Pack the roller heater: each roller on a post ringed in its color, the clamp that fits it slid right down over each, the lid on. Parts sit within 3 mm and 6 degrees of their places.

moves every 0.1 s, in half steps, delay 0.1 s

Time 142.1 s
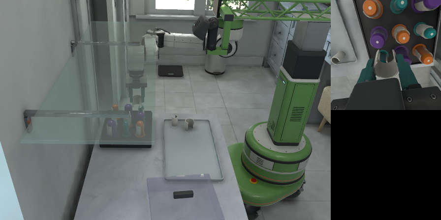C532 R467693583501600500400501493043e490646666

R458514540e504506525
R477522522
R488518510
R496510502499500501500
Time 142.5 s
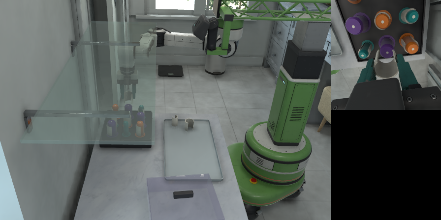C532 R459695590501600500400501493043e490648670

R500504500
hold
hold
R501512499
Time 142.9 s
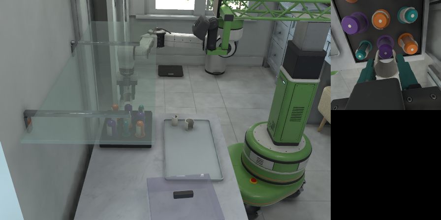C532 R459696590500600500400500493043e491648670

R503528500
R503542500
R500548500
R501558499
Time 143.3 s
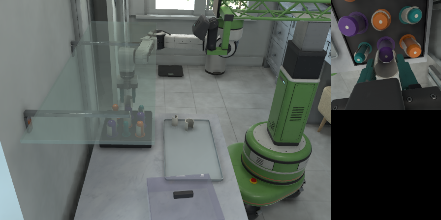C532 R459703590500600500400500493043e491653670

R500562500e503530500
R500550500
R500532500500500500515
R501518501500500500509
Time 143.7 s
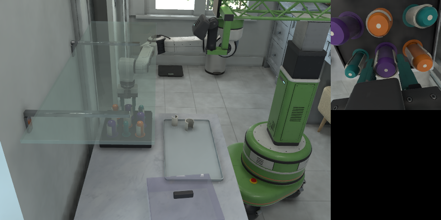C532 R459714590500600500400500493043e491659670

hold
hold
hold
hold
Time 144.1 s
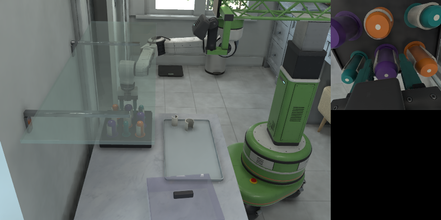C532 R460716590500600500400500493052e492659670

R500494500
R500478500
R500456500
R502430504
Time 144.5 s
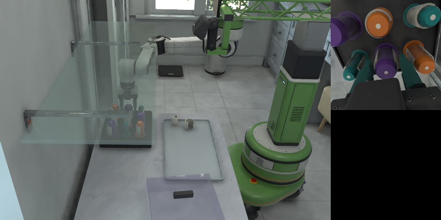C532 R459712590500600500400500493052e491657671

R505412515e498448511
R511418545500506500500e508450545
R519440574500514500500
R524470590500524500500
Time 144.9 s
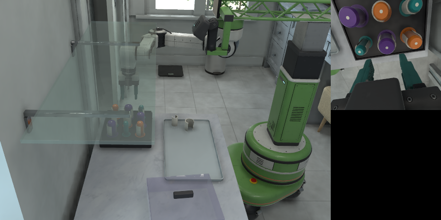C532 R462696599500600500400500498052e493648679

R525492591501532499490
R527508589501538499500
R524514587501538499500e540510580
R524516587501538499500e545508579
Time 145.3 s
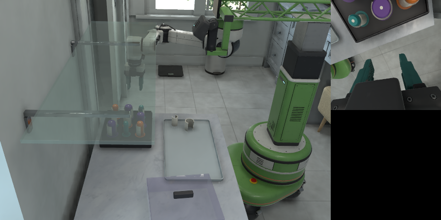C532 R467696618500600500403500523052e500650697

R524514584500538500500e546506572
R524516584500538500500
R522514585500538500500
R524514584501538499500
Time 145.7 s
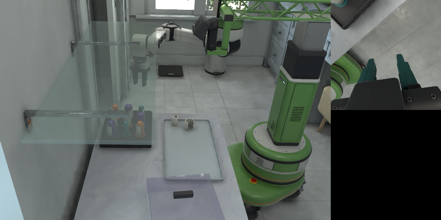C532 R472699636499600500413499549042e511653712

R524514584501538499500
R524514584500538500500e563512558
R522516585499538499500e569510558
R524516584500536500500e570508553
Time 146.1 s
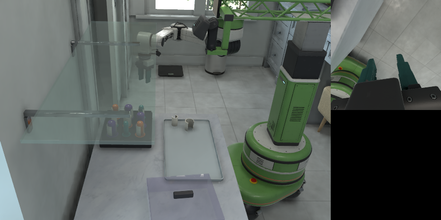C532 R477703654500600500430500572042e525655725

R524514584500536500500
R524514584501538499500
R522514585501538499500
R524516584500538500500
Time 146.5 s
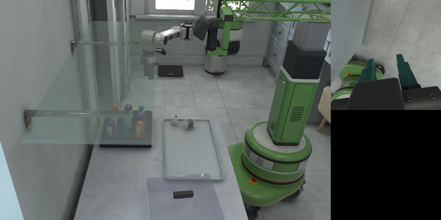C532 R481706672500600500453500588042e540658734

R524514584500538500500
R522514585500538500500e573506526
R522516585500538500500
R524516584500538500500
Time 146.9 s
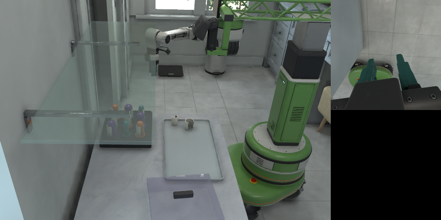C532 R486709690500600500479500598042e556661740

R522514583501538499500
R522514585501536499500
R522514585500536500500
R524516587500534500500e561506507
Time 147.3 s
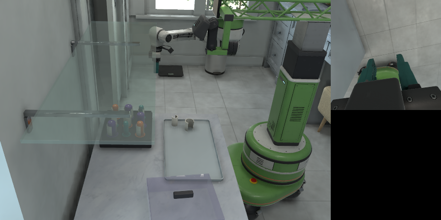C532 R491712708500600500507500600042e570664743

R524516584500530500500e553502505
R520512576501522501500e544502502
R517510562501512501500
R512506541501506499500
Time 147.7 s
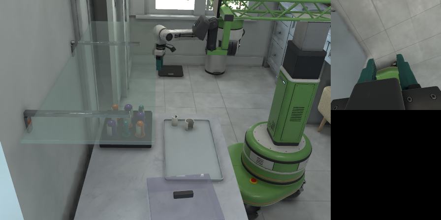C532 R495715724499600500523500597042e580664743

R507504525
hold
R502500504
hold
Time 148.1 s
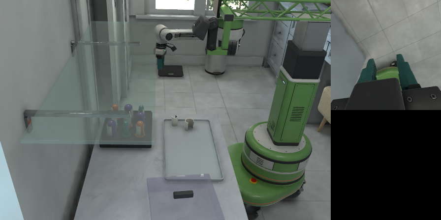C532 R496716727500600500524500597042e581664743

hold
B500501500
B499505500
B498512500
B497519500
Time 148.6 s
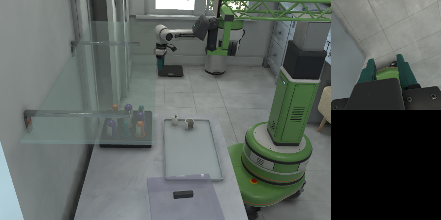C532 R497716725500600500524500597042e581664741

B497526500
B496532501
B495537501
B494542500
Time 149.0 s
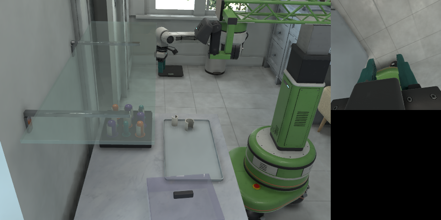C532 R499716711500600500524500597042e583664727

B493547500
B493552501
B492556501
B491559501
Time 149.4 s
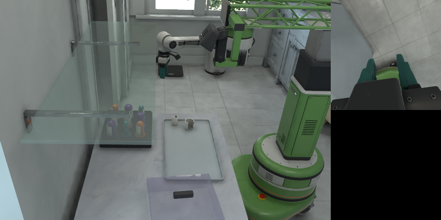C532 R502716688500600500524500597042e587664704

B491561501
B492563501
B491564501
B491565501
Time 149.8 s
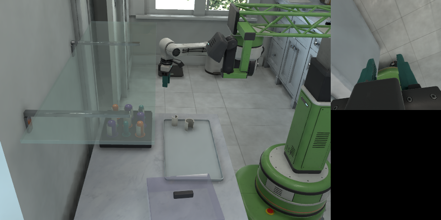C532 R507716660500600500523500597042e591664676

B491564501
B491563500
B491562500
B492559501
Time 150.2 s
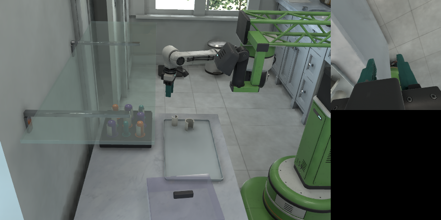C532 R511716632500600500523500597042e596664648

B492556501
B493552501
B493548501
B494543500
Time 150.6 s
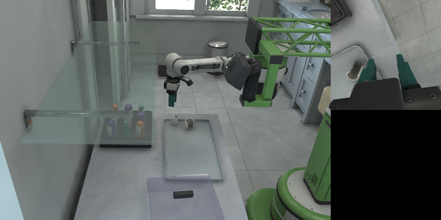C532 R515716608500600500523500597042e599664625

B495537500
B496532501
B496526501
B497520500
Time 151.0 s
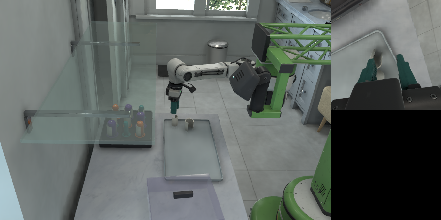C532 R517716593500600500523500597042e601664610

B498513500
B499506500
hold
hold
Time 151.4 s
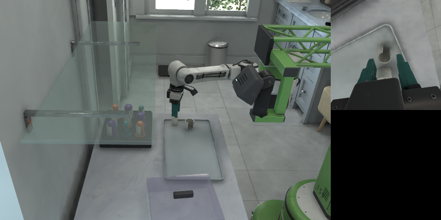C532 R518716590500600500523500597042e602664607

hold
hold
R499514499500510500500
R497528497500520500500
R498536496500522500500
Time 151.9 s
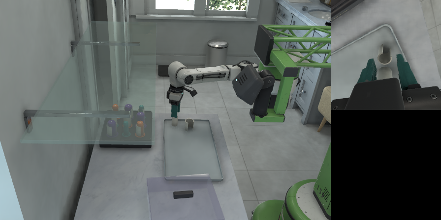C532 R517719590500600500530500595042e602667606

R500536497500520500500
R499530499500514500500
R500520500
hold
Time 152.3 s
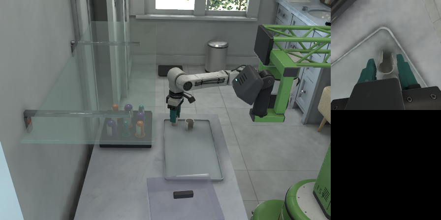C532 R517725590500600500539500592042e602671605

hold
hold
R500500500500500500460
R500500500500500500460
R500500500500500500460
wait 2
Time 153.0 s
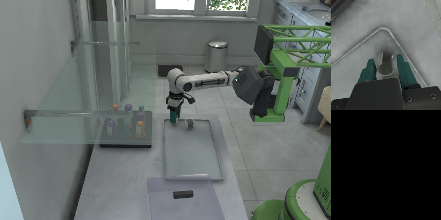C532 R517726590500600500539500592036e602671605

R500498500500500500464
hold
hold
R499490499
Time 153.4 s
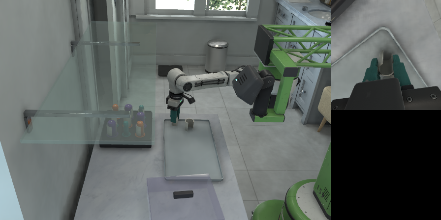C532 R517725590500600500539500592029e602671605

R497470497
R485446489
R467428480e462454509
R446424467
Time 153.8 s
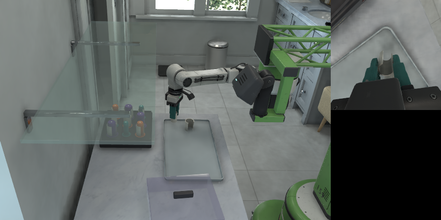C532 R514716587500600500539500592029e597665607

R430430458
R420442448
R416452447e403462482
R411460446e404436477
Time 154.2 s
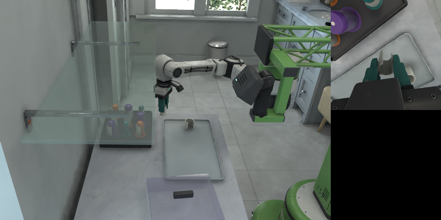C532 R498703577501600500539500592029e578657604

R410464445e405436470
R410462445e409456463
R410462445e407476456
R411466446
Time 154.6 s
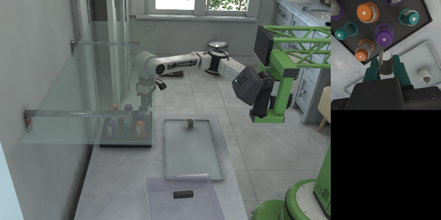C532 R478695566501600500539500592029e558647597

R416476447
R426492454e433488449
R443510464e449498458
R465522479e469508477
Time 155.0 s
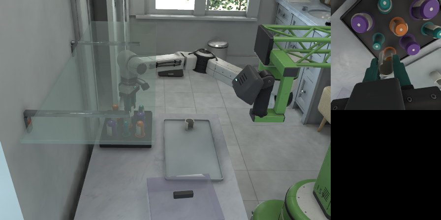C532 R463693556501600500539500592029e543644586

R484524491
R496516499
R500508500
hold
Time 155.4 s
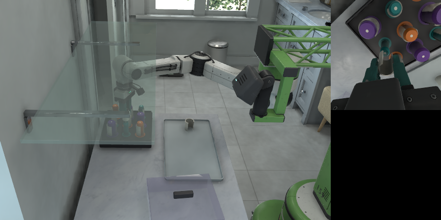C532 R460696554500600500539500592029e541646584

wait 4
R500498497
hold
hold
hold
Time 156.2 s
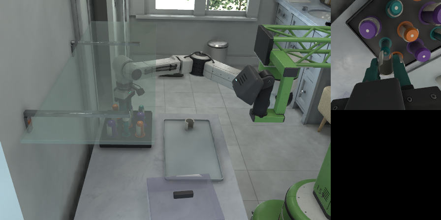C532 R460696554500600500539500592029e541646584

R500514500
R499528499
R499542499
R500550500
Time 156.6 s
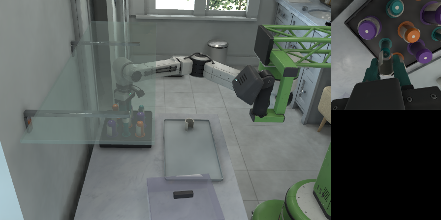C532 R460700554500600500539500592029e541649584

R501560501e504530501
R500560500e503526500
R500550500
R500534500500500500514
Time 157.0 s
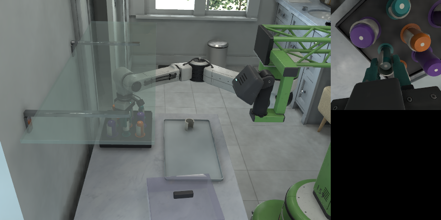C532 R460713554500600500539500592029e541655584

R500516500500500500509
R500504500
hold
R500496500
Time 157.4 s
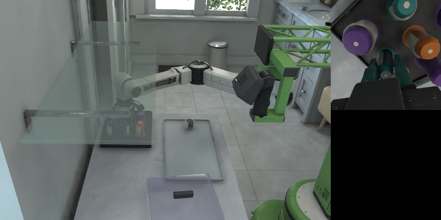C532 R460716554501600500539500592038e541657584

R500480500
R500458500
R504432501
R513418504e509456511
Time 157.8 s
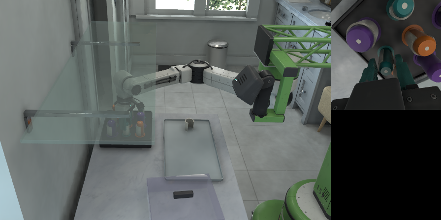C532 R460710554500600500539500592038e541653584

R539422514500504500500e532456530
R568444524500510500500e559470548
R589474533500516500500e578490557
R596498534499522499518
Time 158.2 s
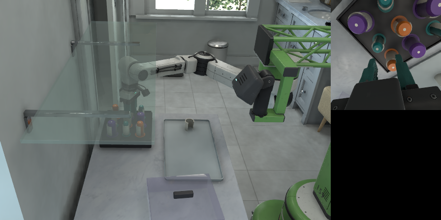C532 R470696558500600500544500590038e552647593

R599518534499524499500
R599526534499524499500
R599528534500524497500e594520540
R598528535500526497500e596518534
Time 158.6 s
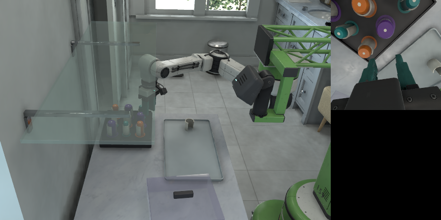C532 R491700565499600500558500581048e571651603

R596528534499526499500e599520528
R598530532499524499500e602520522
R598526532500524500500
R596526534500524500500
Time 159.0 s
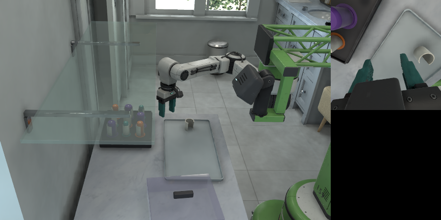C532 R512706572500600500572500569056e594655608

R591526531501522499500
R582526529500518497500
R566528523499512499500
R549528518500506500500e558510493
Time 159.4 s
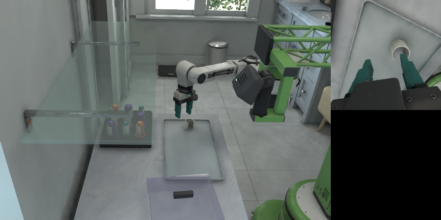C532 R530711579500600500582500558056e613661607

R527524509e534506496
R513518504
hold
R501502501
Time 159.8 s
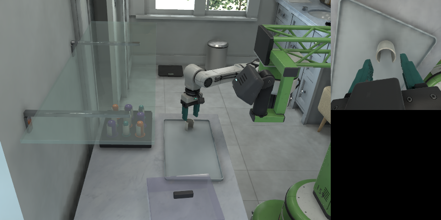C532 R535716581500600500583500556056e618662606

hold
R500500500
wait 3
R499500499
hold
